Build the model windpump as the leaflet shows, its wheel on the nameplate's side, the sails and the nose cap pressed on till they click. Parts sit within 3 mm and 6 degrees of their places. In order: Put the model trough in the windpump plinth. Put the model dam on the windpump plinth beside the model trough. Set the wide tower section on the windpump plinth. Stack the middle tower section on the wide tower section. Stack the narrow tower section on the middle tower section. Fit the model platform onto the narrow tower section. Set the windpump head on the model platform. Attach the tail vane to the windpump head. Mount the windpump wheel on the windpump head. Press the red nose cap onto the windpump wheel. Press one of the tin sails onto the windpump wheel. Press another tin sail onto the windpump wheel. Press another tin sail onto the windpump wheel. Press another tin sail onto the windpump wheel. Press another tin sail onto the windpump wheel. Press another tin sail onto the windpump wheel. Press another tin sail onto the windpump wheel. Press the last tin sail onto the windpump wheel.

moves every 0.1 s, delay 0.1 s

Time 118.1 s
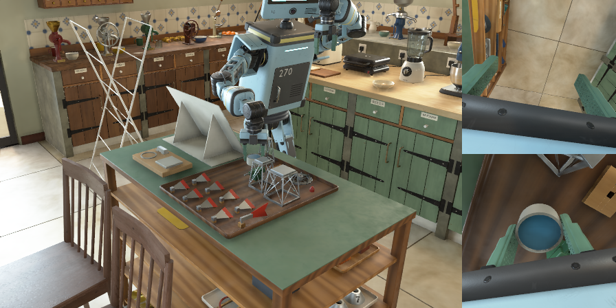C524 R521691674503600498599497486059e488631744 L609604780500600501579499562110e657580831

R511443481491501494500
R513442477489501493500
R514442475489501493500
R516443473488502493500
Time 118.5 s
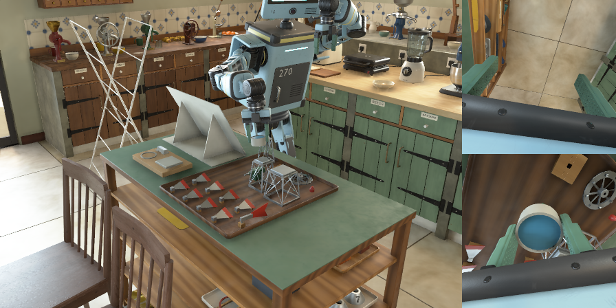C524 R526664664513598483598484485059e487622742 L609604780500600501579499562110e657580831

R517443471488502493500
R516444471488502493500
R516446472487501492500
R514455477488501493500
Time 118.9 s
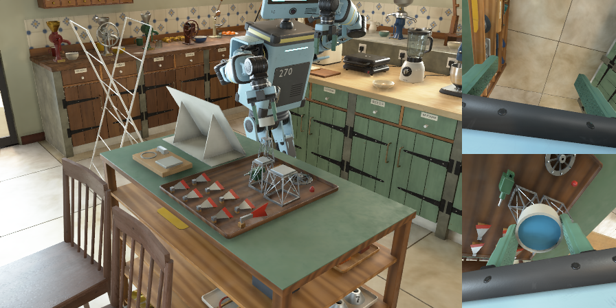C524 R533640652523591465595471487059e496614739 L609604780500600501579499562110e657580831

R510466483490501494500
R505481490494501496500
hold
hold
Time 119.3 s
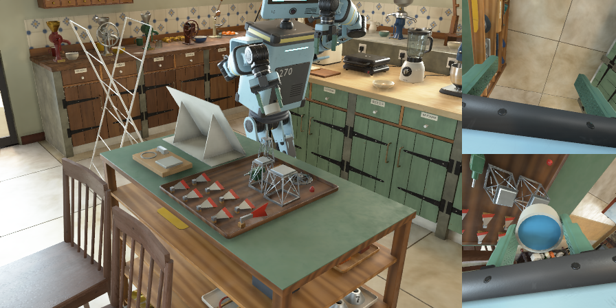C524 R536630647528586457593464489059e498611739 L609604780500600501579499562110e657580831

hold
B499500500
B493497501
B481492503
B468487505
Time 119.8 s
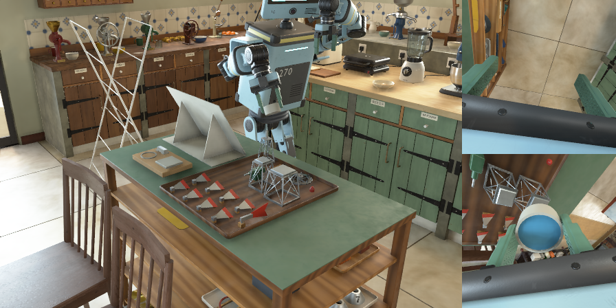C524 R536631648527586457593465489059e495612740 L608604781500600501578500562110e654580834

R494498503499500500500 B457482506
B449479507
B444477508
B444477508
